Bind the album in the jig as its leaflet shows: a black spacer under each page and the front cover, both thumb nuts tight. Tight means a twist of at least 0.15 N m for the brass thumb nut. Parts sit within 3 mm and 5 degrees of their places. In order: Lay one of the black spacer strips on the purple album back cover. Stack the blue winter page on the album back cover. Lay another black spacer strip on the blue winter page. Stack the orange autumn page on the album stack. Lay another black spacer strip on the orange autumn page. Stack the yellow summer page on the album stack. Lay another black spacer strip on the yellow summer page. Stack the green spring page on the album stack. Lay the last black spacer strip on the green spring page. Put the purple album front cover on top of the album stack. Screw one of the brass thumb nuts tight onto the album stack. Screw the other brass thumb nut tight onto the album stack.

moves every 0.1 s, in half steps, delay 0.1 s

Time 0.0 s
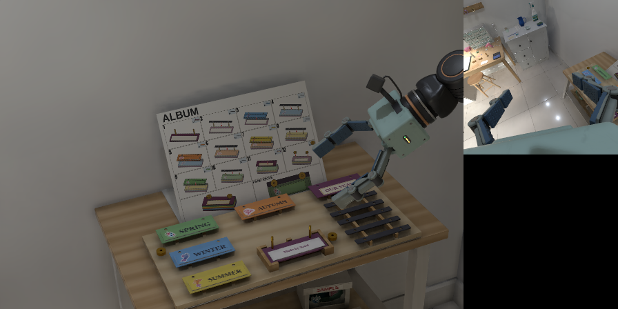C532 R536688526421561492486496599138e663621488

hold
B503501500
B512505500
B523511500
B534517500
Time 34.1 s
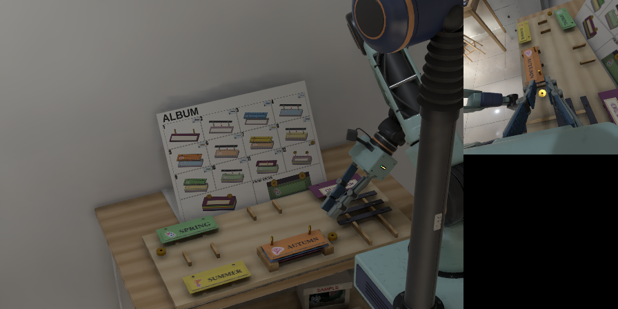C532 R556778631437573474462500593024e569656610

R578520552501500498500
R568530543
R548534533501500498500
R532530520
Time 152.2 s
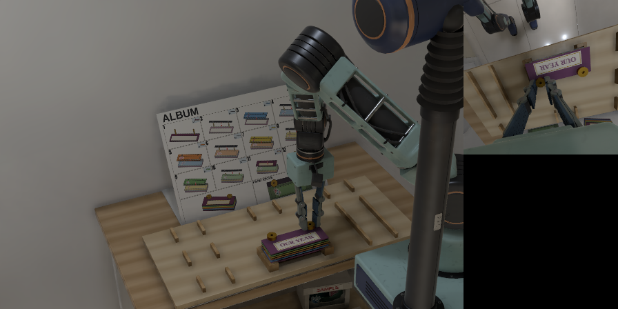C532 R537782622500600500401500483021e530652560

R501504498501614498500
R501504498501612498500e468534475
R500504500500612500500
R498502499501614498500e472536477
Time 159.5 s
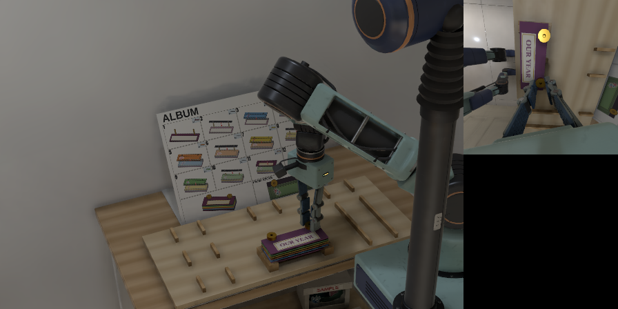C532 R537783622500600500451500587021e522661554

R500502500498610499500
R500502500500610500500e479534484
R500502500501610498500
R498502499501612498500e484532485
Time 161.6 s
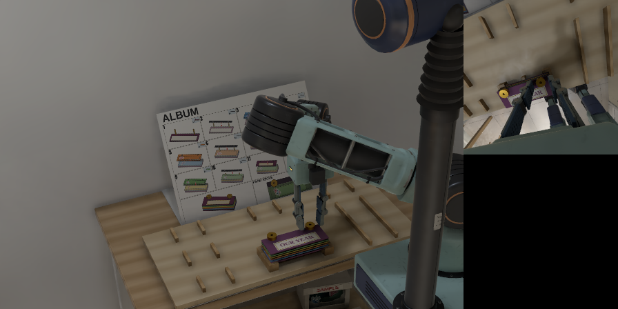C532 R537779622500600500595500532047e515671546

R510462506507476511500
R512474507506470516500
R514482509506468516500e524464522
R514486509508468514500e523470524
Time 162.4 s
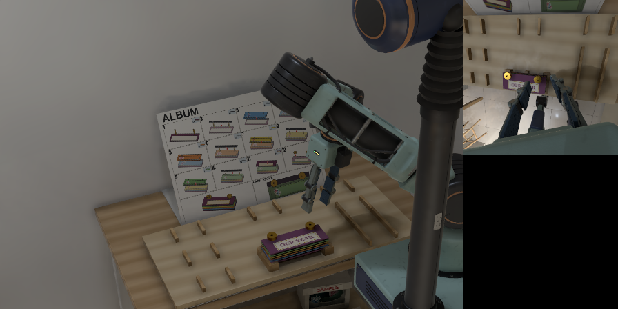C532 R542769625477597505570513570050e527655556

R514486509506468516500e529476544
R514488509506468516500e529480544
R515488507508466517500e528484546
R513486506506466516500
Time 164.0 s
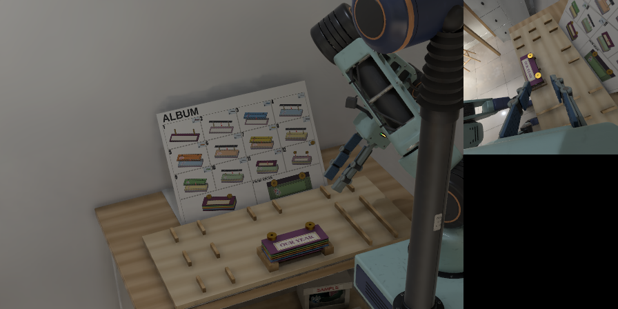C532 R554758632440577480473504596050e551651594

R507492504505484508500
R507494504503486507500
hold
hold
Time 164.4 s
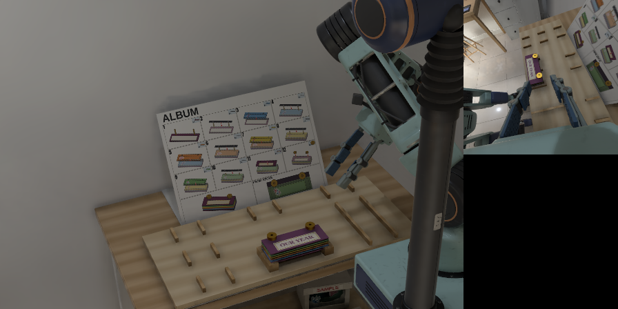C532 R555757632438574475462500592050e553652597

hold
hold
R500500500
hold
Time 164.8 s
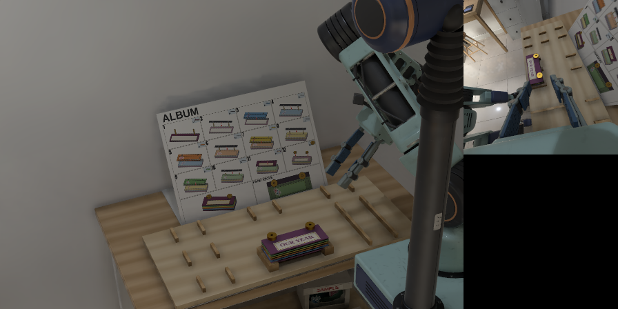C532 R555757632438574475462500592050e553652597

hold
hold
hold
hold
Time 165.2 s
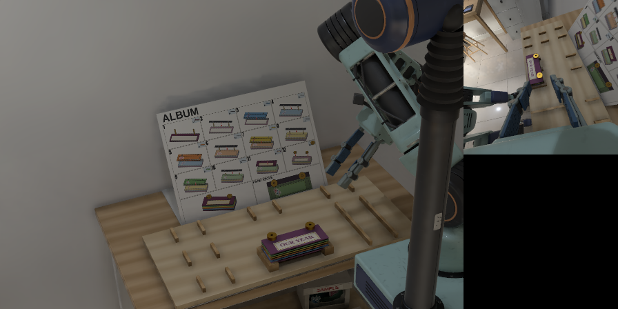C532 R555757632438574475462500593050e553652597

done
